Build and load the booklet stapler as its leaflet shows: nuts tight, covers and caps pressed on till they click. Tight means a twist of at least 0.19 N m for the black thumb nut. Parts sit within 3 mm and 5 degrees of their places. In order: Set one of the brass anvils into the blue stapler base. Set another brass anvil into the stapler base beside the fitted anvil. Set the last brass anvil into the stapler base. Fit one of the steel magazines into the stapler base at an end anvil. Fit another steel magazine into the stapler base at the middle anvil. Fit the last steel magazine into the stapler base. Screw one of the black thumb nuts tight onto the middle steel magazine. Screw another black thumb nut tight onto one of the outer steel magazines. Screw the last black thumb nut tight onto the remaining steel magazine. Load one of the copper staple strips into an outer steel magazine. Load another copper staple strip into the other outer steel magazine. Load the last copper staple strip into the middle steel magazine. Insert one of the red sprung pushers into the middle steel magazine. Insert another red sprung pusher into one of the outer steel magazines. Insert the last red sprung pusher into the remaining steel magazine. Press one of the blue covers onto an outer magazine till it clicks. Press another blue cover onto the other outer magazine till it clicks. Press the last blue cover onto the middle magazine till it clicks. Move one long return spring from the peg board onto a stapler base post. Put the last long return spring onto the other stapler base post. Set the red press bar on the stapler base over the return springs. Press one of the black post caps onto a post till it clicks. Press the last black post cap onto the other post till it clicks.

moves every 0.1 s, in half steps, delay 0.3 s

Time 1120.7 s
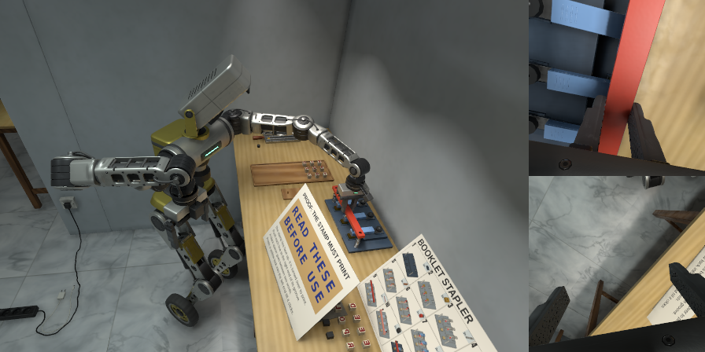C538 R456671404500600500553500585110e385627412 L594729487500600500402499483026e548665542

hold
hold
hold
hold
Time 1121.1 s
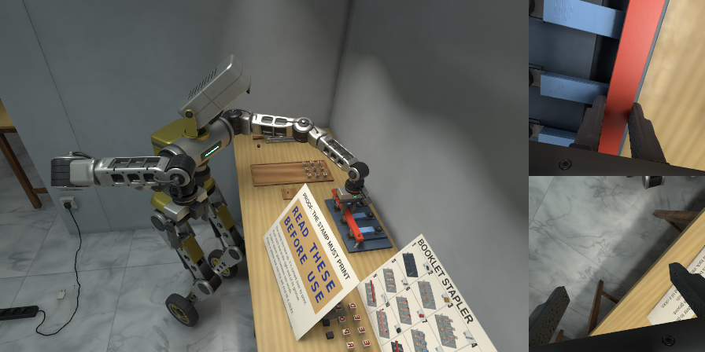C538 R456671404500600500553500585110e385627412 L594733487499600500401499483026e548667541

L500500500500502500510
hold
L500500500500500500500
hold
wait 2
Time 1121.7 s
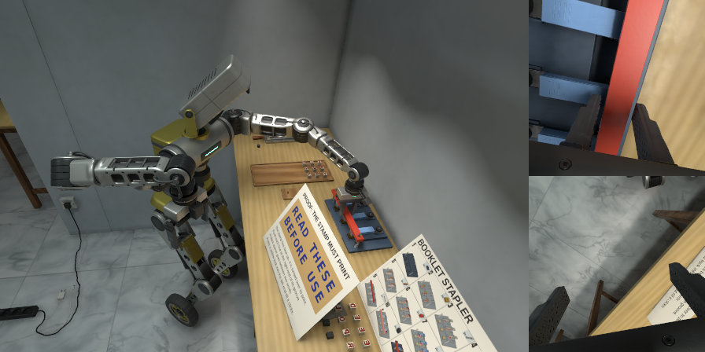C538 R456671404500600500553500585110e385627412 L594733487500600500401500484036e548667541

L500490500e498488502
L500480502e498482506
L500468504e500482508
L500464512500500500506e502480518
L501468528e505480534
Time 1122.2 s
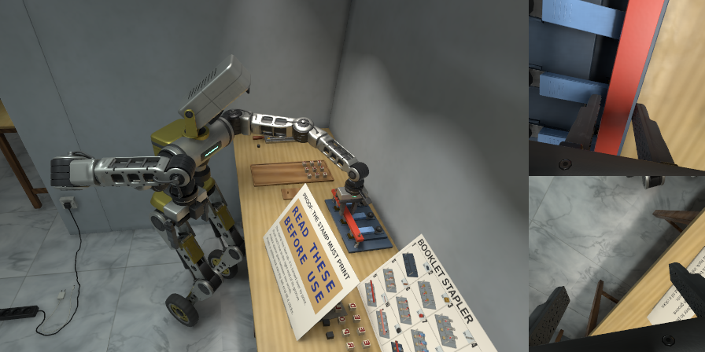C538 R456671404500600500553500585110e385626412 L594733487499600500401499483036e548666541

L501478548e507482552
L502484572e506482572
L504486592e502480588
L503490608e495486600
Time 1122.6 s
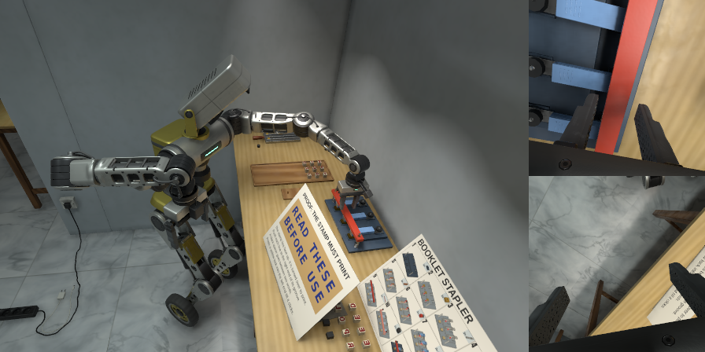C538 R456671403500600500553500585110e385627412 L594726491500600500401500483042e548662546

L503494618500502500500
L503498622
L503500622
L503500622
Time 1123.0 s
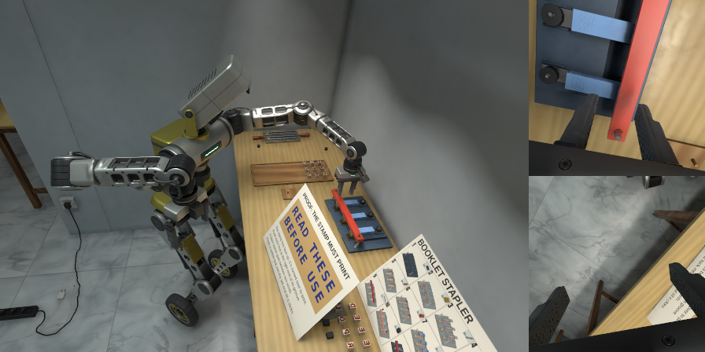C538 R456671404500600500553500585110e385627412 L595722510500600500401500483042e549658565

L503500622502502502500
L505500622
L505500622e462506565
L503500622
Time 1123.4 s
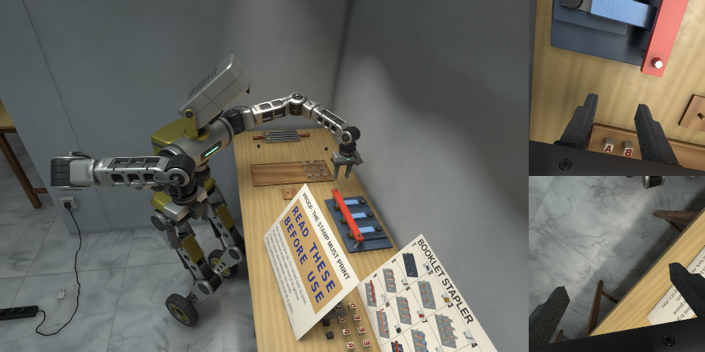C538 R456671404500600500553500585110e385627412 L596722537500600499401500484042e543660587

L503500622500502500500
L503502624
L503502622
L503500620
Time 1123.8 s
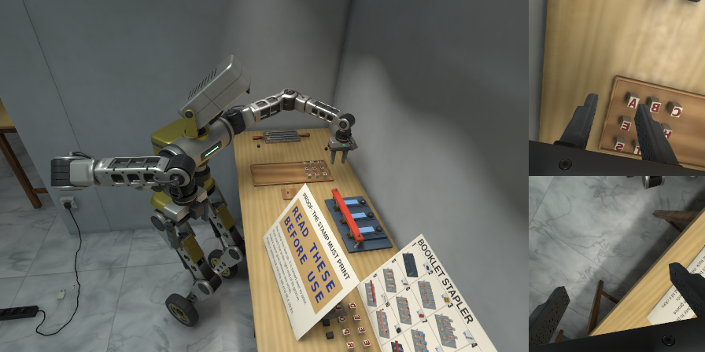C538 R456671404500600500553500585110e385627412 L596722564500600500401500485042e535662602

L503500618
L503504612502502500500
L503508602
L504514590
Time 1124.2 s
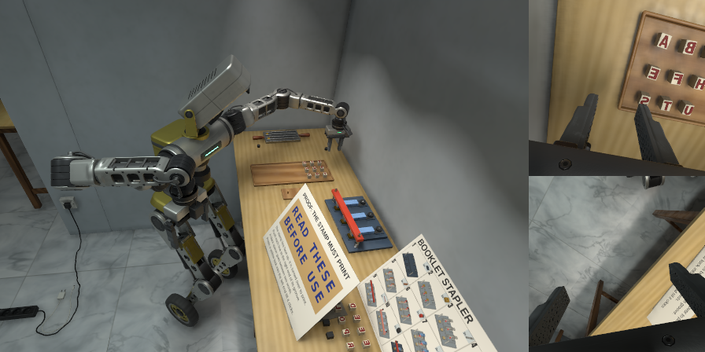C538 R456671404500600500553500585110e385627412 L597722591500600499401500486042e528666611

L504518578
L502522566
L503526556
L501532542
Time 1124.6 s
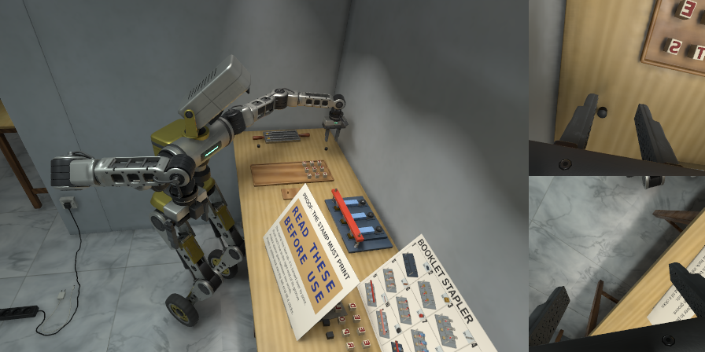C538 R456671404500600500553500585110e385627412 L598724614499600500401499487042e526667613

L501536530
L502532518
L502524508
L502512502
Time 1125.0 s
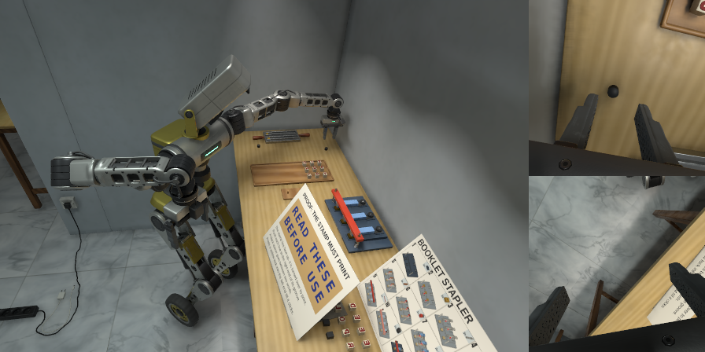C538 R456671404500600500553500585110e385627412 L598730627499600500401499487042e528668611

L500504500
hold
hold
L500508500500500500493
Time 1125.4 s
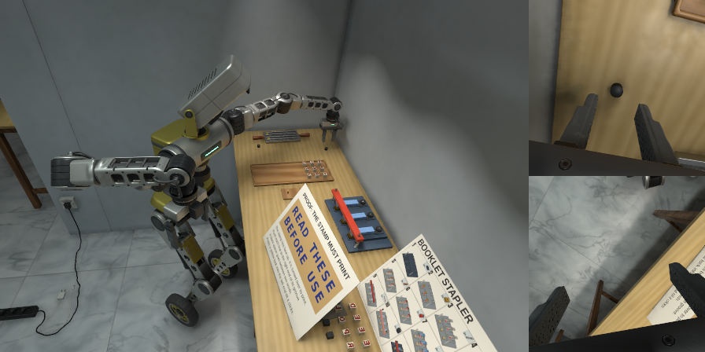C538 R456671404500600500553500585110e385627412 L598735630499600500401499487042e530670609

L500518500
L500532500500500500496e508504494
L500544502e508506488
L500544502
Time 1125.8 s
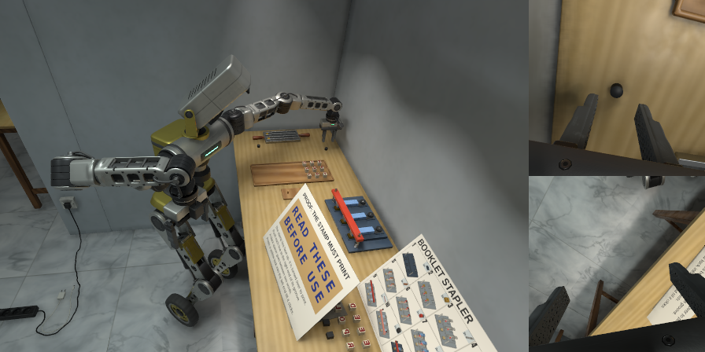C538 R456671404500600500553500585110e385627412 L598736630500600500401500487035e530670609

L500538500
L500528500
L502518500
L500508500
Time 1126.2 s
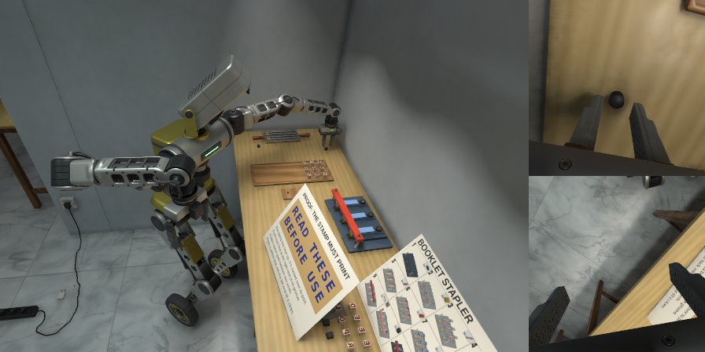C538 R456671404500600500553500584110e385627412 L598745630500600500401500487031e532672606

hold
hold
L500500500500500498493
hold
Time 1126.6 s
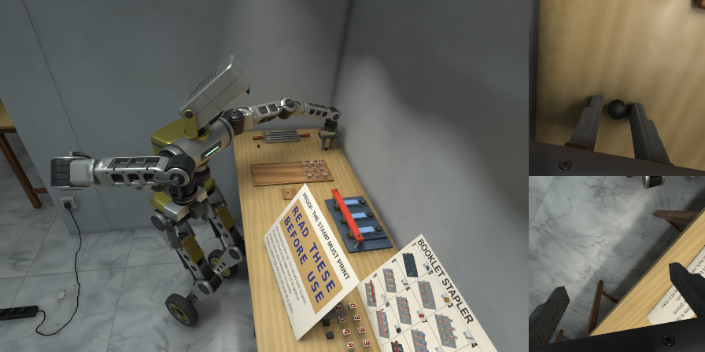C538 R456671404500600500553500585110e385627412 L598749630500600500401500487031e533675604

L500500502500500500493
hold
L500500500500500500493
hold
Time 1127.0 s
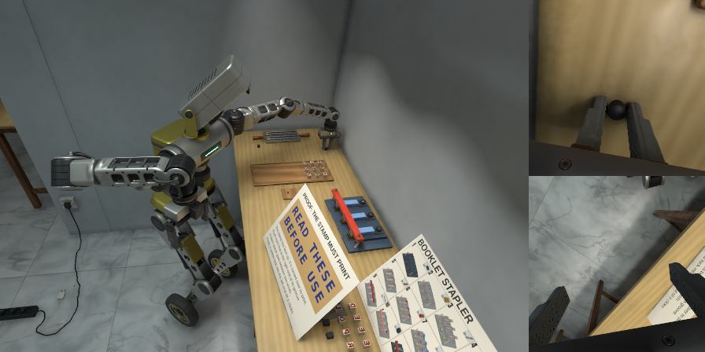C538 R456671404500600500553500585110e385627412 L598749630501600500401501487024e533674605

L500500500
hold
hold
L500490500
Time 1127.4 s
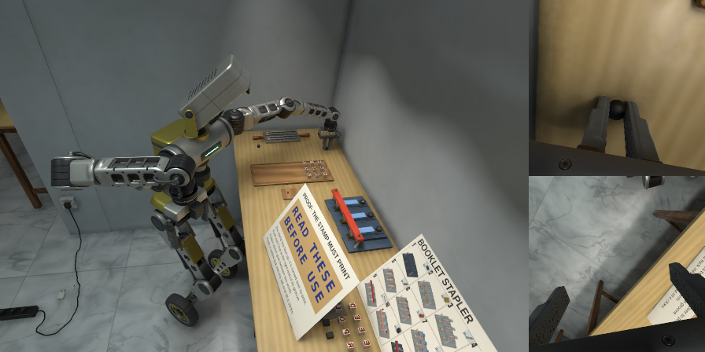C538 R456671404500600500553500585110e385627412 L598749630500600500401500487017e533674605

L500478500
L500460498500502500500
L498444494500506500500
L498438490500508500500
L498442484498510500500
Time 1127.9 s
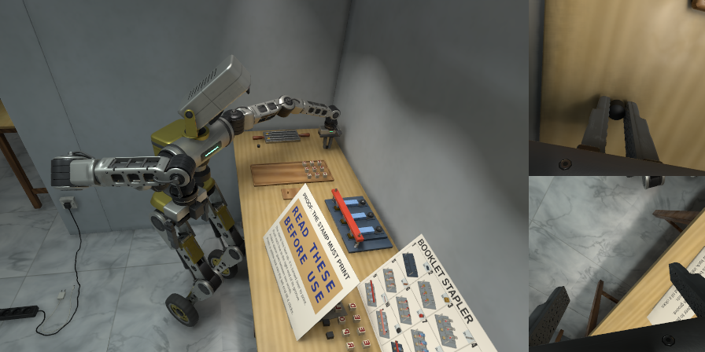C538 R456671404500600500553500585110e385627412 L598746630500600500401500487017e532673606

L499448476500510502500
L497452470500510502500
L497456460500512500500
L495460454500512500500
